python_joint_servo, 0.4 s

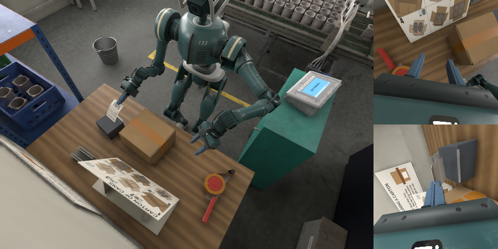R joints 9 7 -13 123 -15 -69 -67, 534 -210 170, 90 -12 -42, -41 6 -91, 0. L joints 78 60 -61 88 -89 74 -14, 578 308 281, 45 -36 -82, -63 -77 0, 50. Torso joints 388. Base. Camera 943 456 1099, -46 -25 -85, -54 84 4
right.servo_j([0.152, 0.127, -0.234, 2.150, -0.264, -1.207, -1.170])
right.gripper.move(0.000)
left.servo_j([1.368, 1.048, -1.066, 1.537, -1.548, 1.294, -0.240])
left.gripper.move(0.050)
torso.move(0.388)
base.move(0.000, 0.000, 0.000)

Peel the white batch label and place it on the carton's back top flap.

right.servo_j([0.217, 0.287, -0.161, 2.208, 0.246, -1.177, -1.388])
left.servo_j([1.368, 1.047, -1.066, 1.536, -1.547, 1.295, -0.240])
